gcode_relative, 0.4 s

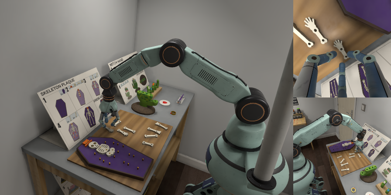R 608 36 47, 1 0 -100, 96 29 1, 32, tips 0 -24 147, 20 12 147, -20 12 147. Base. Camera 152 803 695, 28 -84 -47, -92 -37 11

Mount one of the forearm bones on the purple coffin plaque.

G91 G1 X-0.3 Y-0.4 Z-3.1 A-0.1 B0.2 C0.1 S31.6
